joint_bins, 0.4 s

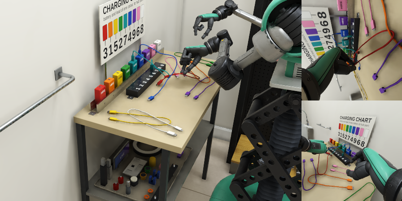R joints 4 39 15 95 100 -73 -37, 460 -303 163, 6 62 -78, 79 45 42, 14, tips 15 27 124, 15 67 126, 6 44 74, -10 40 66, -22 39 60. L joints 43 -4 -77 83 -21 -110 32, 437 -32 84, 18 75 -64, -97 23 0, 0, tips 15 -39 125, 16 -53 126, 6 -45 63, -10 -43 57, -22 -41 51. Torso joints 309. Base. Camera 1 1328 744, 34 -80 -50, -91 -42 4

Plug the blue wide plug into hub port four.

128 128 128 128 128 128 128 37 128 128 128 128 128 128 128 128 128 128 128 128 128 128 128 129 134 119 139 133 129 131 0 128 128 128 128 128 128 128 128 128 128 128 128 128 128 128 129 128 128 128
